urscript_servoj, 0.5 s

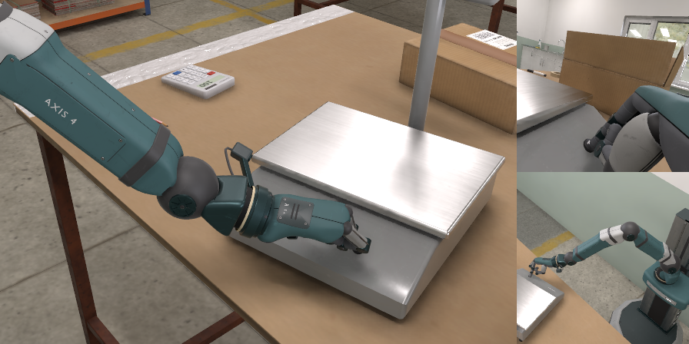R joints 43 45 89 -22 33, 629 -496 76, 62 -14 -77, 29 -87 39, 0, tips 21 44 80, 17 48 125, 6 44 75. Torso joints 487. Camera 136 -887 605, 54 63 -56, 76 -65 0
servoj([0.7582, 0.7826, 1.5596, -0.3821, 0.5743])
rq_move(255)
set_thumb([0.021, 0.044, 0.080])
set_index([0.017, 0.048, 0.125])
set_middle([0.006, 0.044, 0.075])
set_torso([0.487])

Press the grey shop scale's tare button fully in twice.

servoj([0.7526, 0.8051, 1.5424, -0.3869, 0.5758])
set_index([0.017, 0.048, 0.124])
